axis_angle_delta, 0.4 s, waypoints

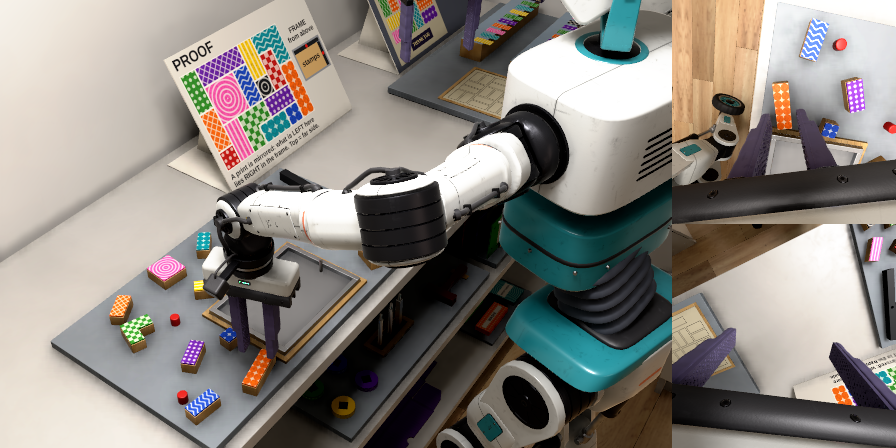R 498 -82 263, 1 1 -100, 26 97 1, 128. L 206 542 84, 0 0 -100, 81 58 0, 34. Base. Camera -518 945 992, 61 -47 -63, -61 -79 0

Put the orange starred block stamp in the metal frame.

right position: 0.0 0.0 0.0
left position: -0.3 0.4 -0.7; rotation: -0.02 -0.06 -1.00 2.6
base: 0.0 0.0 0.0
